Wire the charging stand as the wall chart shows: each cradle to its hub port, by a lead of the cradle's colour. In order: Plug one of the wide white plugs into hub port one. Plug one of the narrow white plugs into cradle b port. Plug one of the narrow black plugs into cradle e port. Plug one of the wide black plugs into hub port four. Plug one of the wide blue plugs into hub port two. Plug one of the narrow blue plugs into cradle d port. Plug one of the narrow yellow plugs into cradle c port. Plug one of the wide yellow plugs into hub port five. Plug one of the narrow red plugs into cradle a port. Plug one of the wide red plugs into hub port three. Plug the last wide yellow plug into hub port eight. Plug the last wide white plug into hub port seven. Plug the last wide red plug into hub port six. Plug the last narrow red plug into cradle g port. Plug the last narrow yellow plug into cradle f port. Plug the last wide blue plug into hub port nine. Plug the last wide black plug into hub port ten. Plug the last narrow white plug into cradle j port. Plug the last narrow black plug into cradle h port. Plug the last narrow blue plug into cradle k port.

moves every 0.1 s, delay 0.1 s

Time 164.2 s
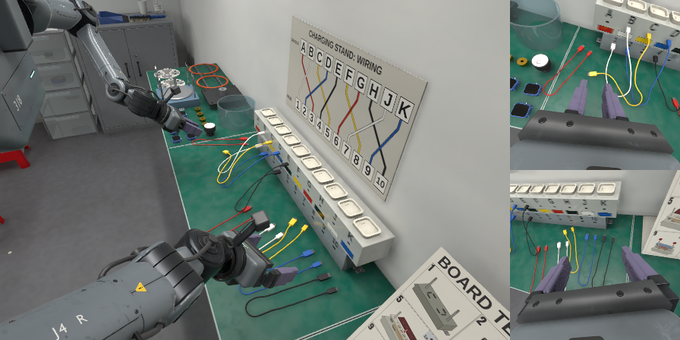C537 R515629349557564551566500425094e450546251 L452643494568564535546500411029e360557522

L506505503498492501500
L511510507497485501500
L514513507497483502500
L513512507497482502500
L512512507497482502500
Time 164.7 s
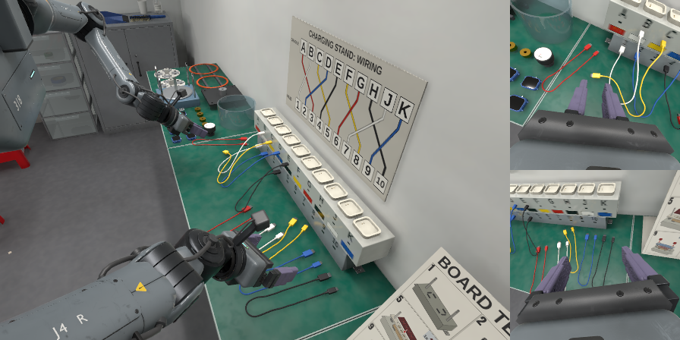C537 R515629349557564551566500425094e450546251 L456647496560567544561498421029e366561521

L513512507497482502500
L513511507496482502500
L512512507496482502500
L511512508497482502500
L512511508497482502500
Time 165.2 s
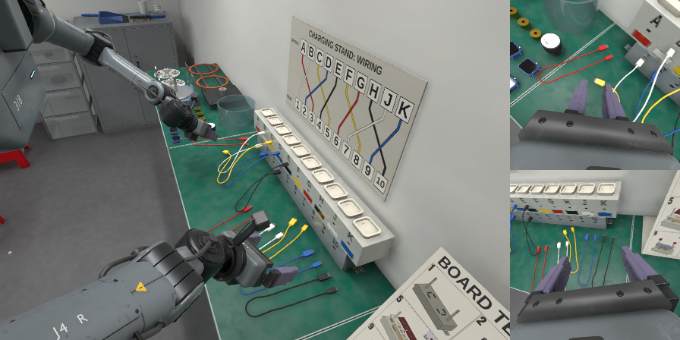C537 R515629349557564551566500425094e450546251 L463654500540572557585496447029e370581511

L513511508497482501500
L513511507497482501500
L513511507497482501500
L512511507497483502500
L511511506497483502500
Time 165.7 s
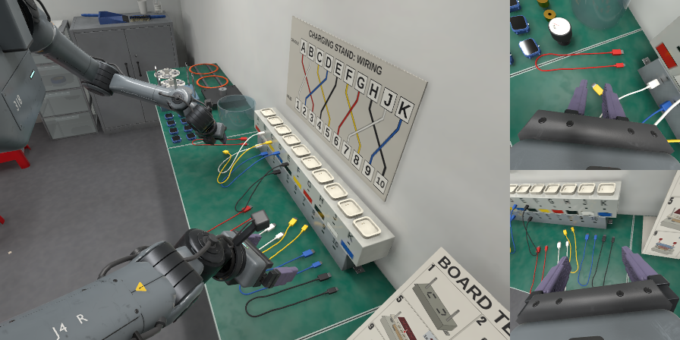C537 R515629349557564551566500425094e450546251 L470661504516577562598496480029e378598495

L510511505497482501500
L507512502497482501500
L503513501497483502500
L501513500497484501500
L501513500498486501500
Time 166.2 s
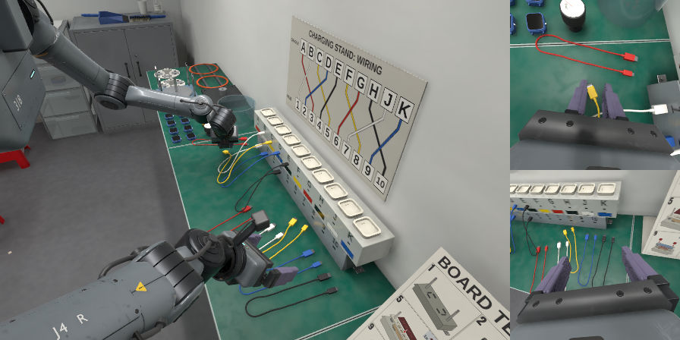C537 R515629349557564551566500425094e450546251 L474668507492581558599499514029e391603483

L501512500499492501500
L501510500
L499506500
hold
hold
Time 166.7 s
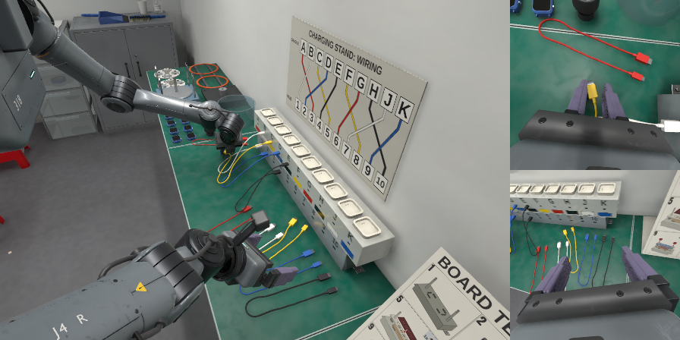C537 R515629349557564551566500425094e450546251 L474674507484582555596501527029e397603479

L501500500
L500500500500500500470
L500500500
hold
hold
hold
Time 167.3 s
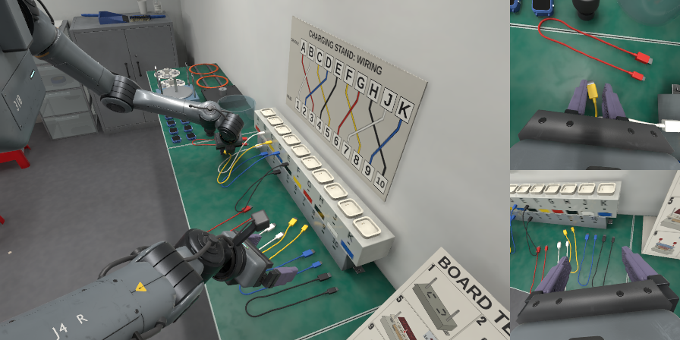C537 R515629349557564551566500425094e450546251 L474674507484582555596501527028e397603479

hold
hold
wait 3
L500486500501504499500
L501473501502509499500
L502472500504514499500
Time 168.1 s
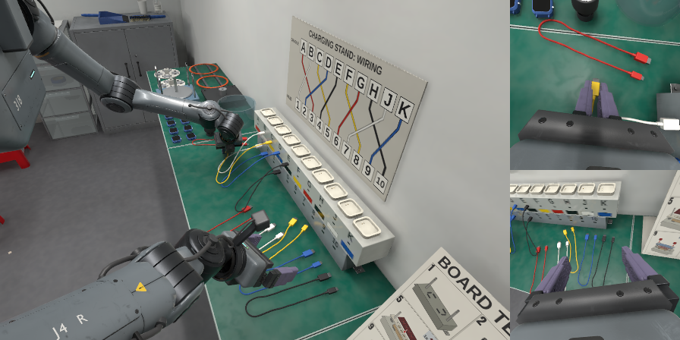C537 R515629349557564551566500425094e450546251 L474671506486582556597500524015e395603480

L503477497505517499500
L504480495505518499500
L505481495505517499500
L505481495505517499500
L505481495504518499500
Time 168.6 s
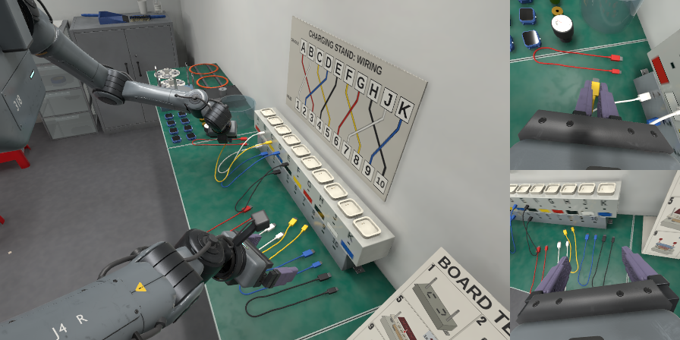C537 R515629349557564551566500425094e450546251 L476658505506576564600497493015e387600489

L505481495504518499500
L504481495505518499500
L504481495505518499500
L505481495505517499500
L506482494504517499500
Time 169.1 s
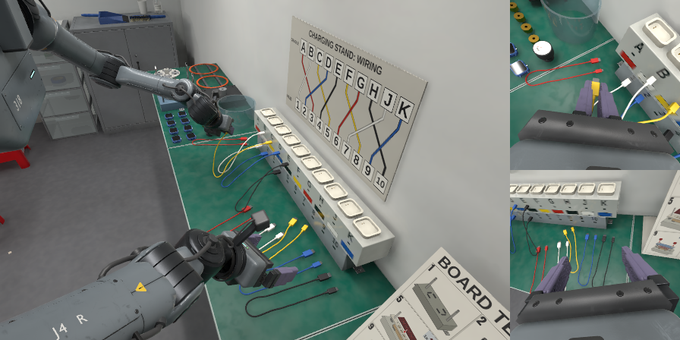C537 R515629349557564551566500425094e450546251 L479647502531570565591498459015e383591501

L507483490504518499500
L513487479503517499500
L520491468502515499500
L526496458501513500500
L528499454500511500500
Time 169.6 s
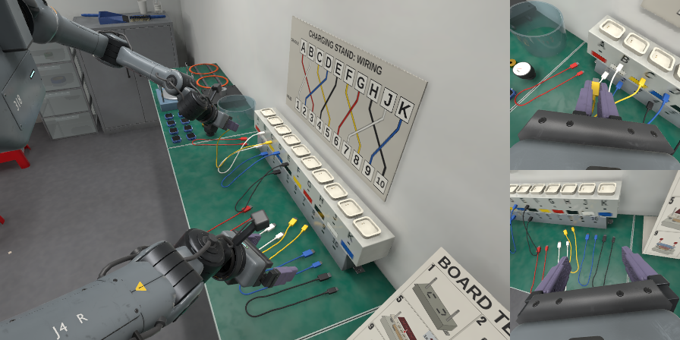C537 R515629349557564551566500425094e450546251 L485639492552565556574500432015e387578510

L529501454499511500500
L529500454500511500500
L529500454500511500500
L529500453499511500500
L528500454499511499500
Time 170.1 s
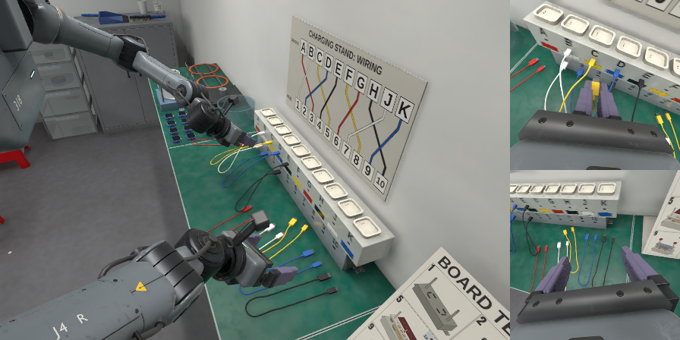C537 R515629349557564551566500425094e450546251 L502639467562565544557500418015e405579501

L528500454500511499500
L528502454500511500500
L526507456500510500500
L518523470500507499500e519500476
L509540486501503499500
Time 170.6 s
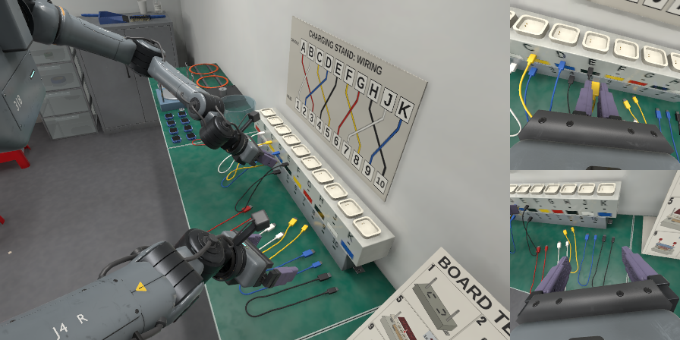C537 R515629349557564551566500425094e450546251 L518641442570564530540500408015e421577487

L503548496501501498500
L502545501
L501531509500500499500
L500517516500500499500
L500509522
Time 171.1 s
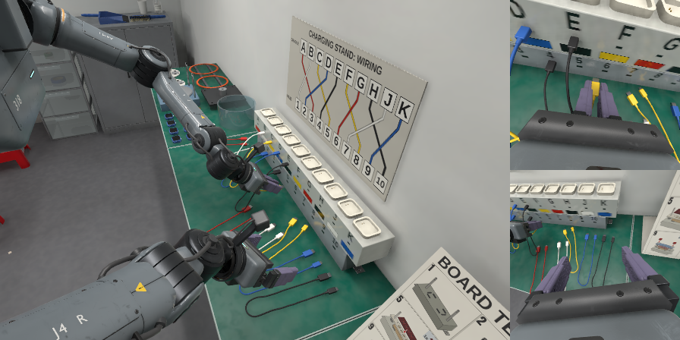C537 R515629349557564551566500425094e450546251 L521662439573562529537500407015e426580477

L500505522
L505503518
L509503513
L507501506
L502500502
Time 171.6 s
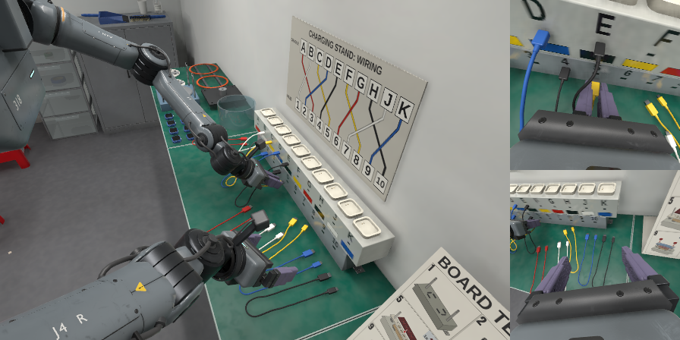C537 R515629349557564551566500425094e450546251 L523665449573562529537500407015e425580480

hold
hold
L502501501501500500500
L504502502
L504502501
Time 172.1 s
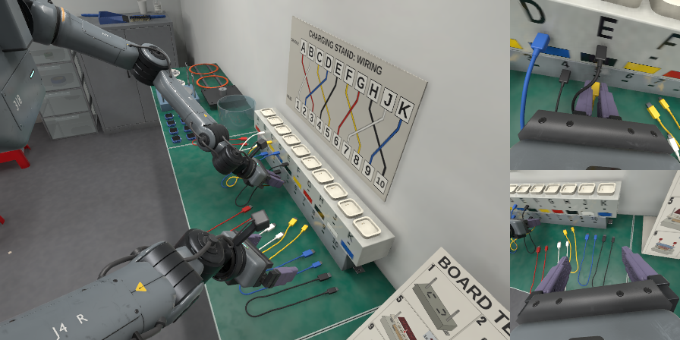C537 R515629349557564551566500425094e450546251 L524666450573562529537501407015e425580479

L505500501
L508499503
L510499505
L512499506
L515499507
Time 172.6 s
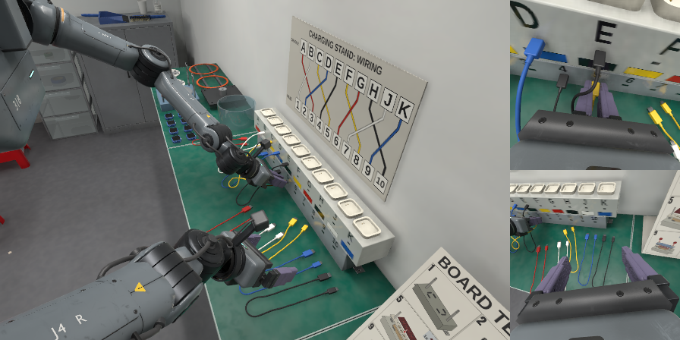C537 R514629349557564551566500425094e450546251 L526666451573562529537501407015e426580477

L513499506
L511498505
L506498504
L502499502
L499499501
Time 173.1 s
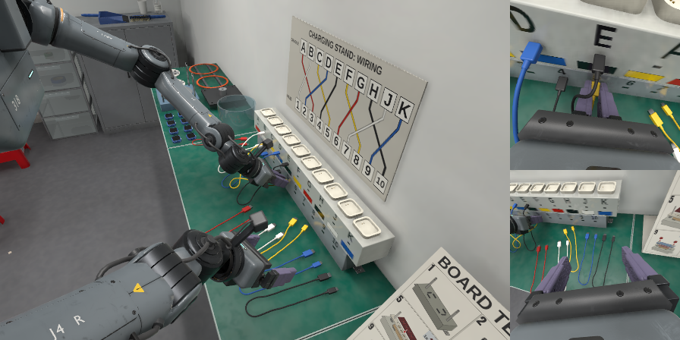C537 R514630349557564551566500425094e450546251 L528666451572563529537501407015e427580477

L498498500
hold
L498498500
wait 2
L498499500500499499515
L498499500500499499506
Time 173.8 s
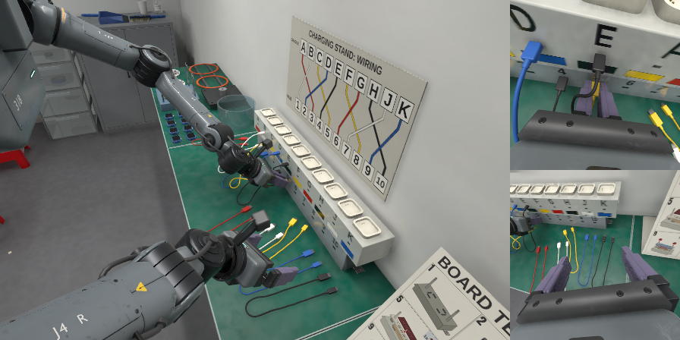C537 R515629349557564551566500425094e450546251 L528666451573562529537501407015e426580477

hold
hold
hold
hold
L500500500
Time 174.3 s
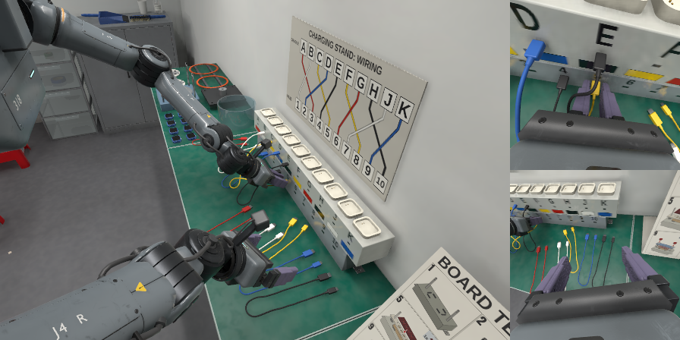C537 R515629349557564551566500425094e450546251 L527666451573562530538500407021e426580477

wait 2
L489490496500500500509
L478480492
L472475490
L470474489
L470473488
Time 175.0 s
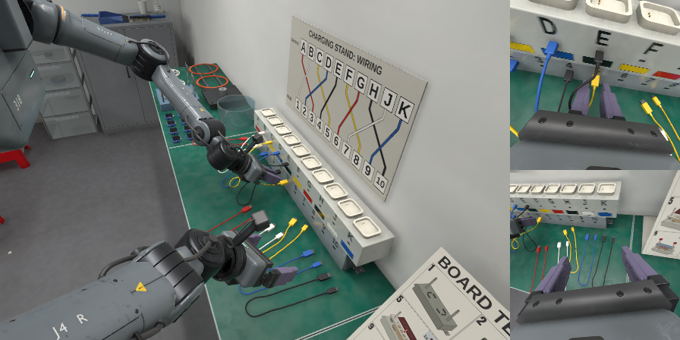C537 R515629349557564551566500425094e450546251 L519659448573561530538500407030e423577485

L470472488
L469472489
L470474492
L473481508501502500500
L477488527500503501500
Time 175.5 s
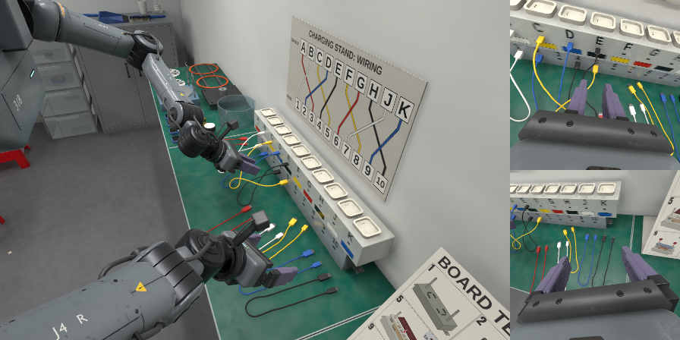C537 R515629349557564551566500425094e450546251 L502643442573561530537500407030e416574495

L482494541500504501500
L485498546500504501500
L487500547500504501500
L487501548499505500500
L486500548499505500500
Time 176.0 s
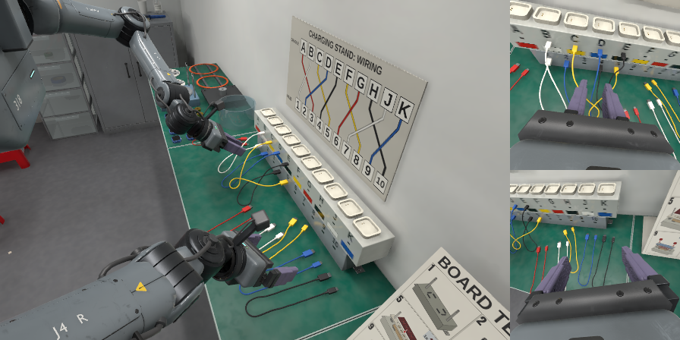C537 R515629349557564551566500425094e450546251 L491640462574563524530501405030e403560511

L486500548500504501500
L487500547500504501500
L487500547500505500500
L486500548500505500500
L486502548500504501500
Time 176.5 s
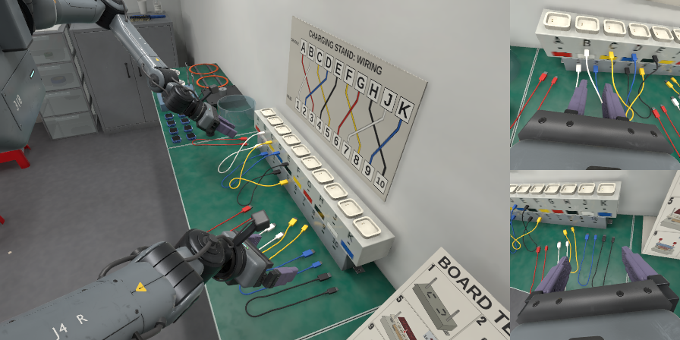C537 R515629349557564551566500425094e450546251 L483640489576563517522501402030e383550522

L488509545500504501500
L489518541500504500500e481503502
L490530534499503500500e493511499
L491538527500503501500
L494534521
